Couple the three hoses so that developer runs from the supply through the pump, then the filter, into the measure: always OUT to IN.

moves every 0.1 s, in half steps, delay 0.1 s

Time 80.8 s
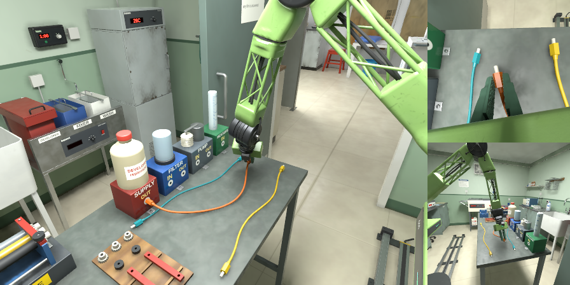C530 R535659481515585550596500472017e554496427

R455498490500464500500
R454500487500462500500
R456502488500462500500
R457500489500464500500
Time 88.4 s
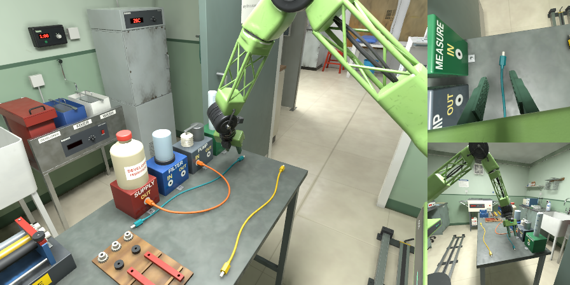C530 R521653492524586546588500453042e552499428

R508500509500516500500
R503500502500508500500
hold
hold
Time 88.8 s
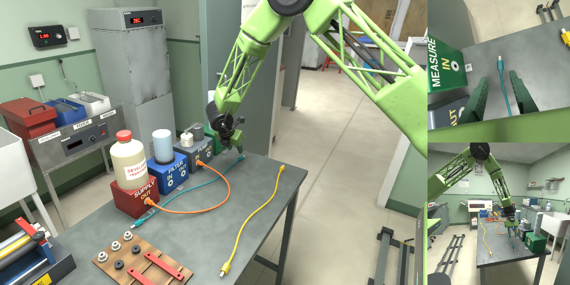C530 R523653494530585542581500441042e551501430

hold
hold
R502502501
R503508505500506500500
R508520509500512500494
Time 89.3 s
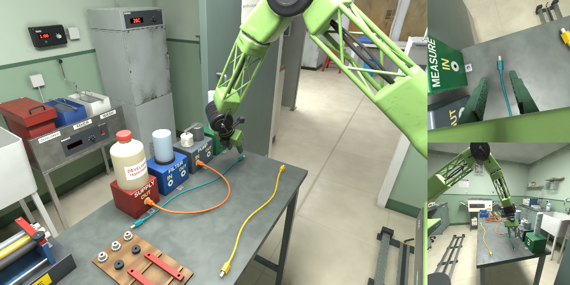C530 R523653494531585542581500441042e551501430

R515538517500518500500
R520550520500522500487
R520554523500516500500
R521552522
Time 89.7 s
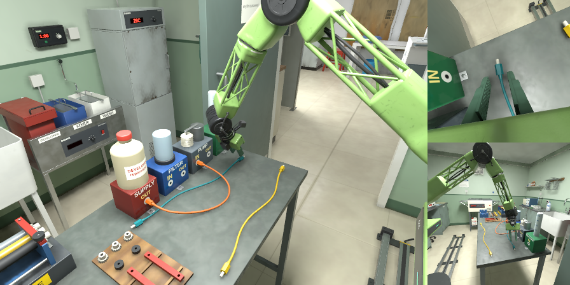C530 R526661497536585538572500431029e549507435

R518540516
R513528510
R506512505
hold
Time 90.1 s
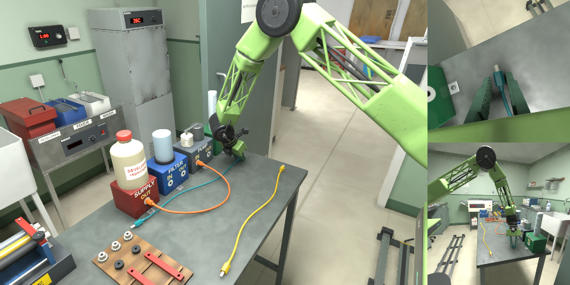C530 R530669500537585537570500429029e548514441

hold
R498500499500500500471
hold
hold
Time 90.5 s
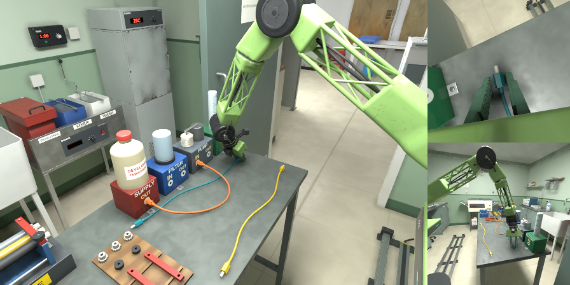C530 R530670501537585537571500429027e548514442

hold
hold
hold
hold
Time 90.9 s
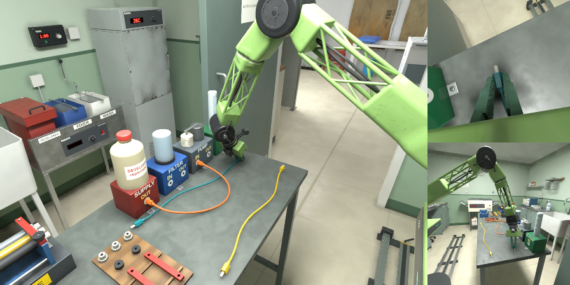C530 R530670501537585537571500429017e548514442

hold
R502480494500494500500
R504458488500486500500
R510438480500478500500
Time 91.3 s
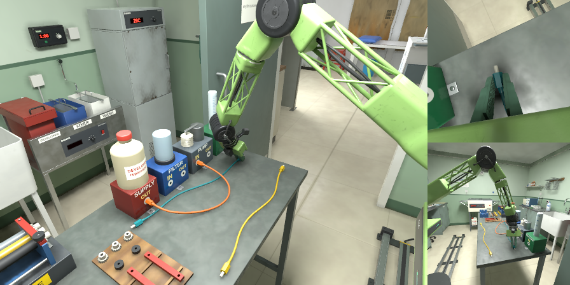C530 R530669500536585538572500430017e549513441

R515436474498470499500
R526450467498466499500
R536470464498464499500
R541490464498464499500
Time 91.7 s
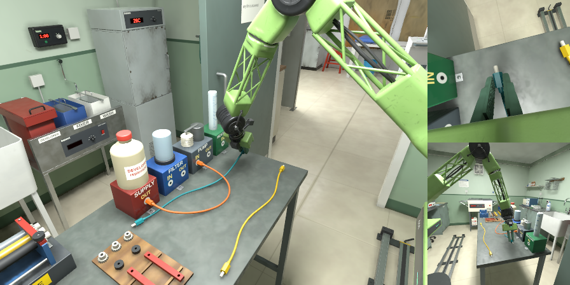C530 R534656495528585544585500447017e556499433

R544498461500464500500
R545500459500464500500
R544500461500466497500
R541500461500466497500
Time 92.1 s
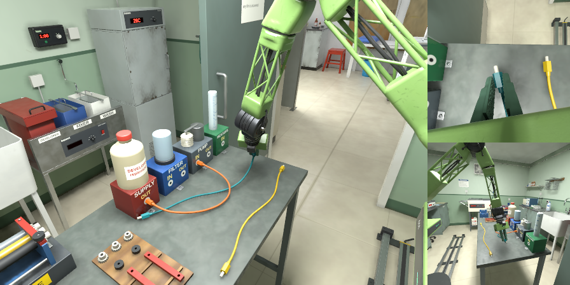C530 R543655486515585550596499472017e562492430

R540500463498466499500
R540500463498464499500
R540500463498464499500
R527500465500464500500
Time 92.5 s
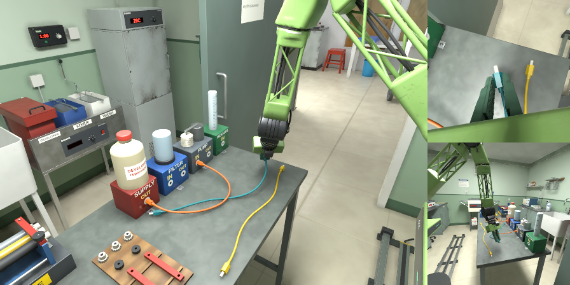C530 R551655479504585552600498495017e567488430

R509502472500464500500
R488502483498462499500
R462500496498462499500
R436500510500462500500
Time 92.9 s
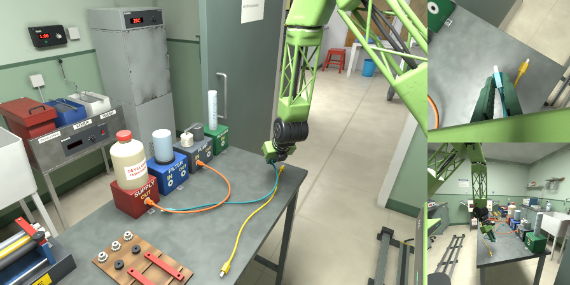C530 R555655472489585551597497526017e570486431

R411500522500462500500
R398500529500464500500
R393498533500466500500
R392498534502468501500
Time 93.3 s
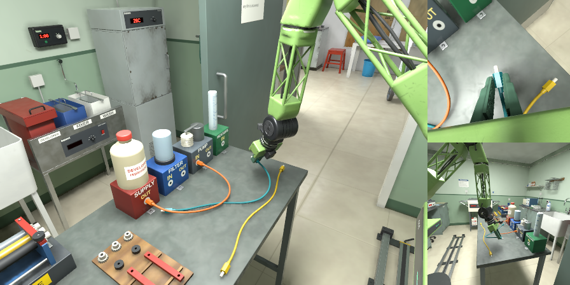C530 R537655476476586546586497551017e569487431

R392498534502468501500
R394504534500466500500
R403516533500466500500
R425524527500472500500
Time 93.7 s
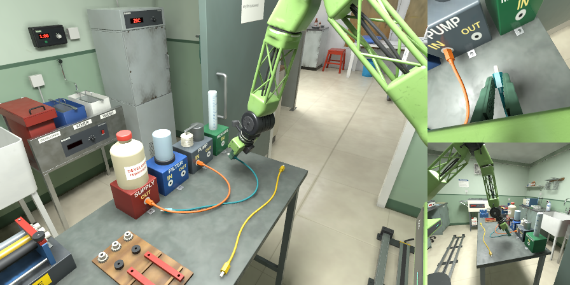C530 R514655483466586539570496571017e564492433

R451528520500480503500
R474522513500488503500
R489512507
R495502503
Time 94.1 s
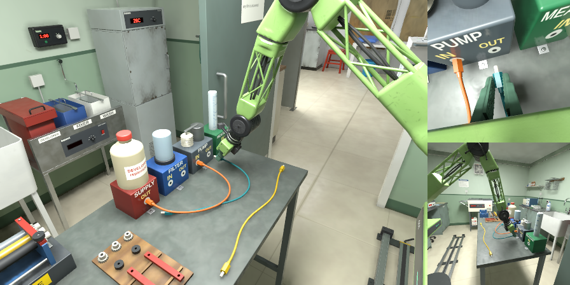C530 R503660487460585533559496581017e559499438

hold
hold
R500500500
hold
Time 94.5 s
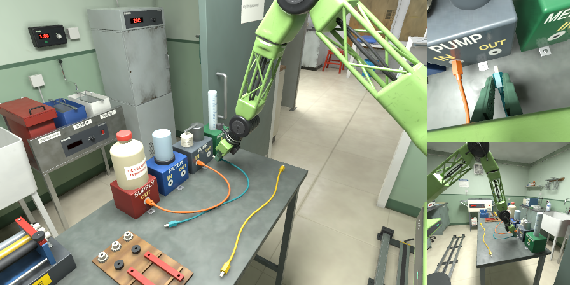C530 R501661488459585533558496581017e559500438

hold
hold
R495500509
R489500517
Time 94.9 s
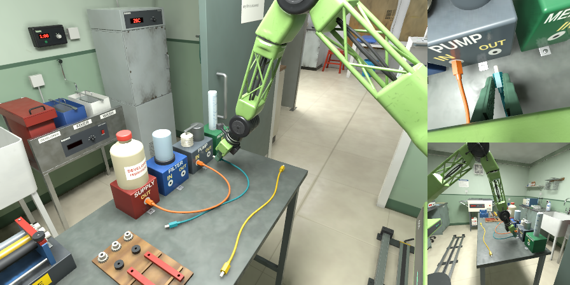C530 R501661488459585533558496581017e559500438

R486500517
R486500514
R486500512
R486500512
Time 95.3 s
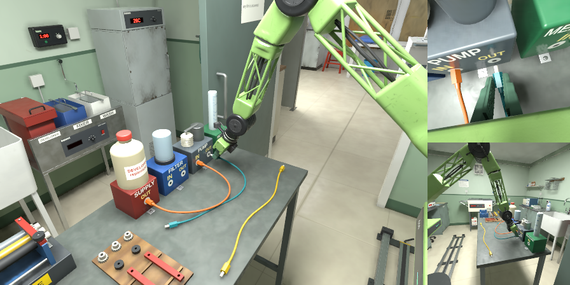C530 R498661492459585533558496581017e559501439

R487500510
R485500509
R484500510
R480500515
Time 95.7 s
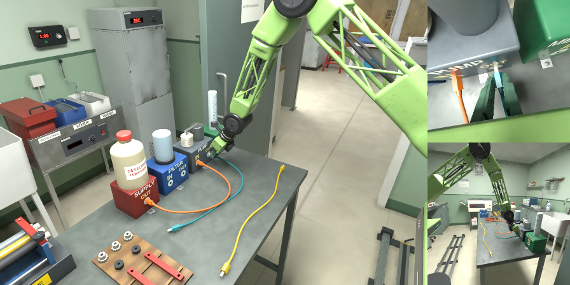C530 R496661493460585532558496581017e558502439

R479500517
R476500517
R474502520
R473502522
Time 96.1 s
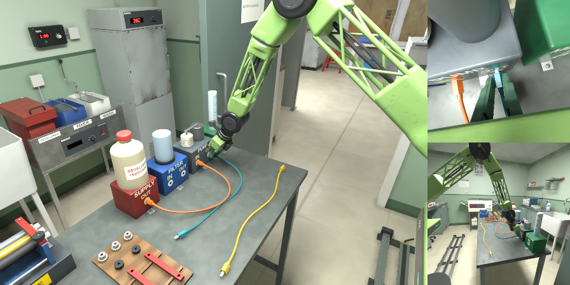C530 R495661494461587531558496582017e557503440

hold
hold
R487500510
R493500505
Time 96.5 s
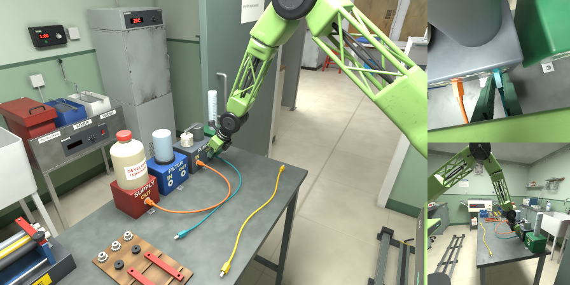C530 R494661495461587531558496582017e557504440

R499500502
R503500500
hold
hold
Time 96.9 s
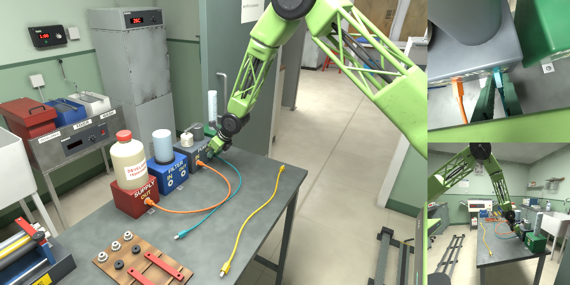C530 R494661495459585533558496582017e557503440

R504500498500500500516
hold
hold
R500500500
hold
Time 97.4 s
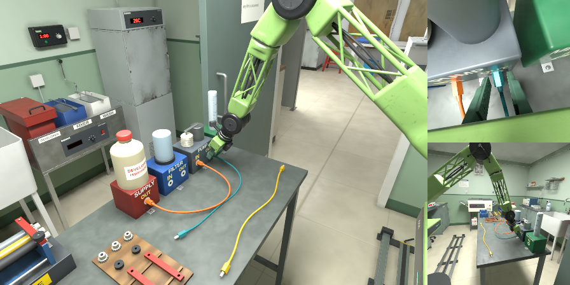C530 R494661495459585533558496582033e557503440

hold
R504490495500500500509
R510474490
R516456477500494500500
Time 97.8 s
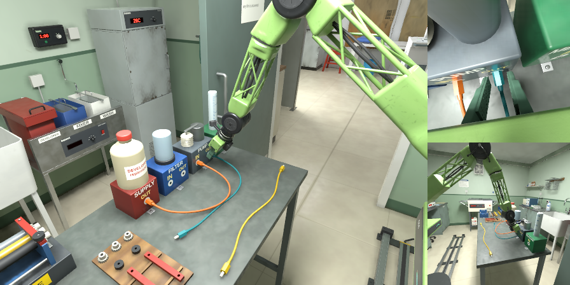C530 R495660494459585533558496582037e558503439

R515446458500484500500
R507452439500474500500
R492476420500468500500
R480498406497464500500
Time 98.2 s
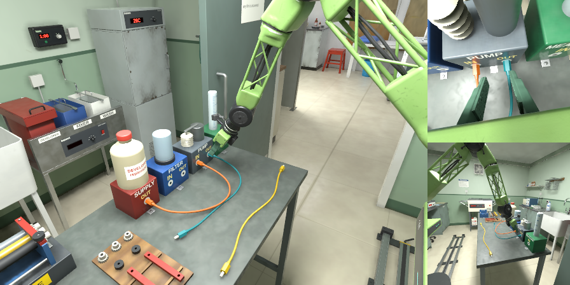C530 R497650484455585527546496589042e563493433

R476504402497462500500
R478504401497462500500
R477506400497464500500
R478506399500464500500
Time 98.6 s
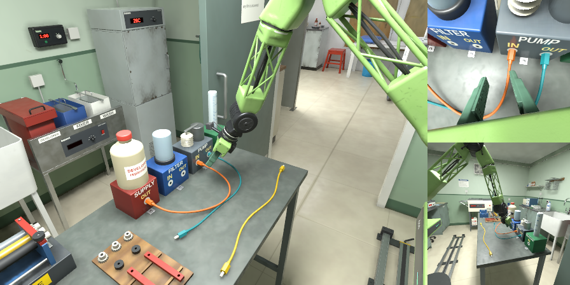C530 R492650463450585512519497598042e561490427

R478504399500462500500
R480506400497462500500
R481506401497462500500
R481506401497462500500
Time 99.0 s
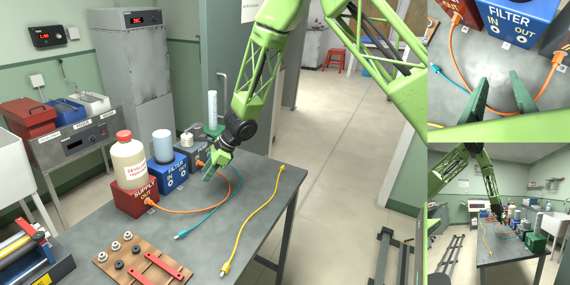C530 R487651441448585497491498600042e556489419

R481504401497464500500
R481504401498464499500
R481504401498462499500
R483506402497464500500
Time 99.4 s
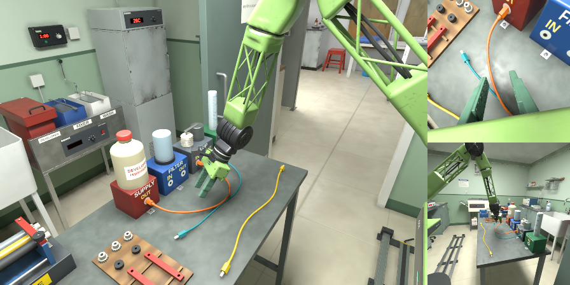C530 R483652419451586483464499593042e550490411

R485506409497466500500
R488502422498470499500
R489502443498478499500
R494502465499486502500
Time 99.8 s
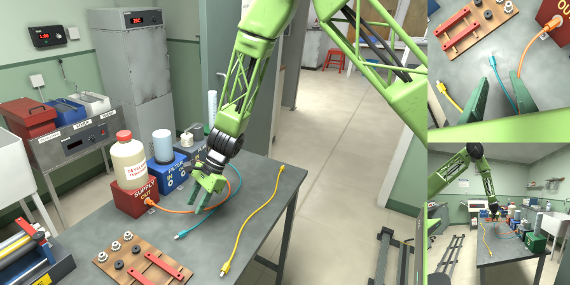C530 R480653400457586471443500582042e545491402

R498500486
hold
hold
hold
R494514495500500500494
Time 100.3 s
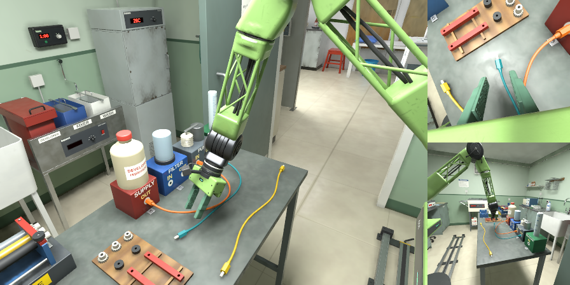C530 R480653397458585469440500580042e543491400

R485528490
R475544483
R470552479500498500493
R472554481
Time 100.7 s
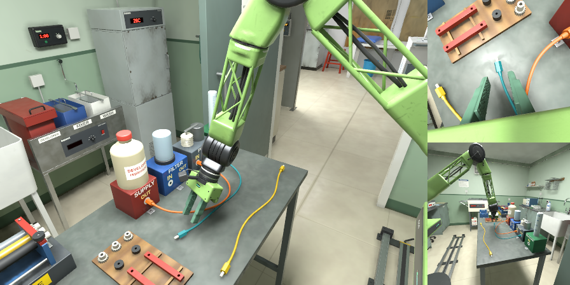C530 R477659395458585468440500580036e538496400

R475548483
R483534486
R489524491
R494510498
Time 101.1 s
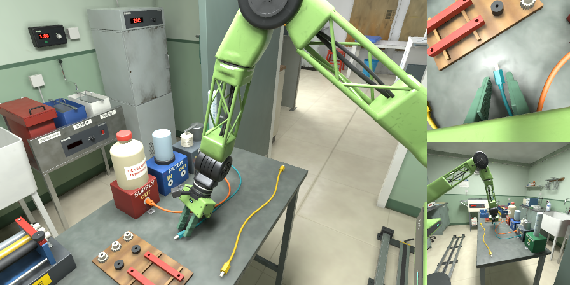C530 R472669391459585468439500579029e530505398

R498502499
hold
R500500500500500500471
hold
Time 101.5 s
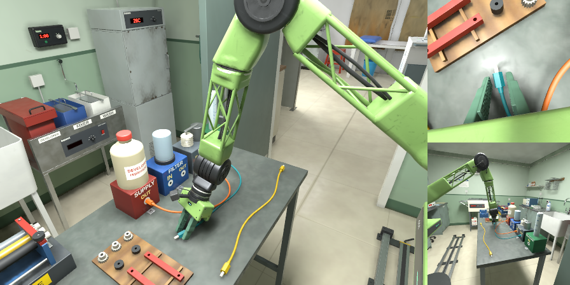C530 R471670391458585468439500579029e529506398

hold
hold
hold
hold
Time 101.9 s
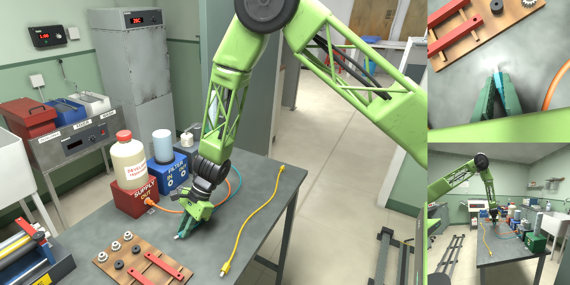C530 R471670391458585468439500579017e529506398

hold
hold
R501482506500504500500
R499460514498510499500
